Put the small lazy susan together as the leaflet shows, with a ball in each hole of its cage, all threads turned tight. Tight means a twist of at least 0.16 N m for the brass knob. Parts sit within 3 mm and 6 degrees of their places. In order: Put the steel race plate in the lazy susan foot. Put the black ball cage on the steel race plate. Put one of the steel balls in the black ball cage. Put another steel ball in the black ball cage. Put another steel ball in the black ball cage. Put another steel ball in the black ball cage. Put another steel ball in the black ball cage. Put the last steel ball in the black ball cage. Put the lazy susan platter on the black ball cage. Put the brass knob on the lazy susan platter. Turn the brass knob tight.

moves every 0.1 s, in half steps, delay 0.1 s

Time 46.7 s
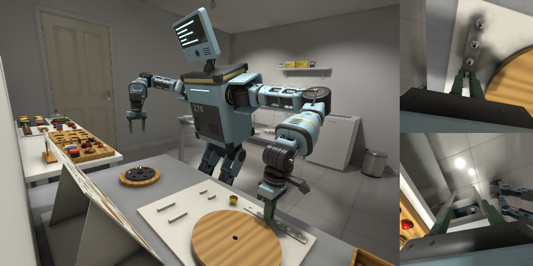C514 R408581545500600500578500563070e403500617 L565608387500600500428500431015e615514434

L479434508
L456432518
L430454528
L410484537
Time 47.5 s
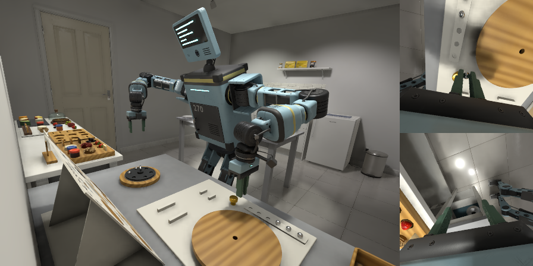C514 R408581545500600500578500563070e403500617 L538594399501600500428501431015e604517427

L399498540
L403504542
L401500541
L401500541e415512475
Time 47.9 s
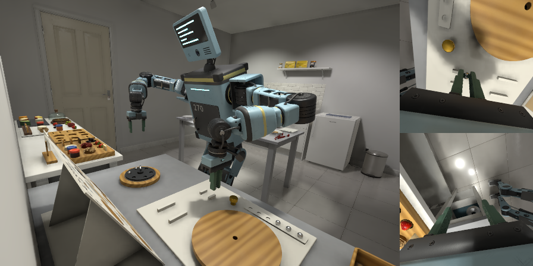C514 R408581545500600500578500563070e403500617 L516594408501600500428500431015e588521420

L399498540
L401498541
L403502542
L401500541
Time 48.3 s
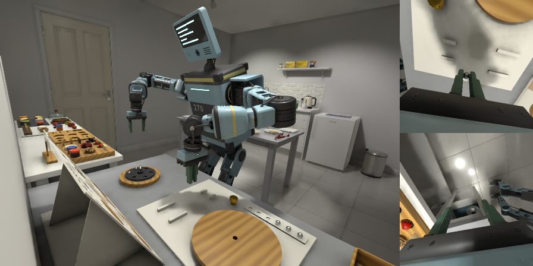C514 R408581545500600500578500563070e403499617 L494593417501600500428500431015e568524416

L401500541e401508502
L399500540
L399500540
L401498541
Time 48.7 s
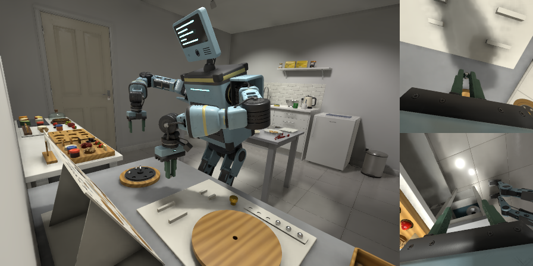C514 R408581545500600500578500563070e403500617 L472593426501600500428501431015e546527418

L401500541
L401500541
L401500541499502502500e404500543
L406500537e410496549
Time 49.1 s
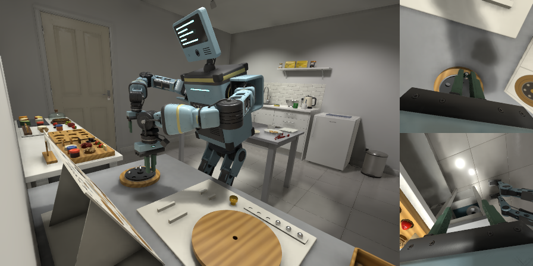C514 R408581545500600500578500563070e403500617 L451593435501600500428501431015e524528426

L423498531
L445500521
L471502510
L488500504
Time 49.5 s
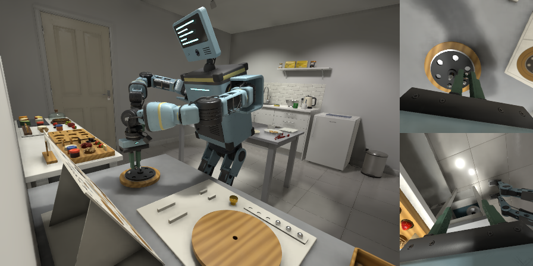C514 R408581545500600500578500563070e403500617 L436593442500600500427500432015e512528434

hold
hold
L500500500
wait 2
L501514498
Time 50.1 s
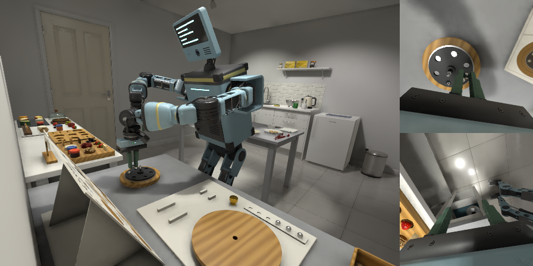C514 R408581545500600500578500563070e403500617 L435593442500600500427500432015e512528435

L504530498
L505540499
L503540499
L500536500
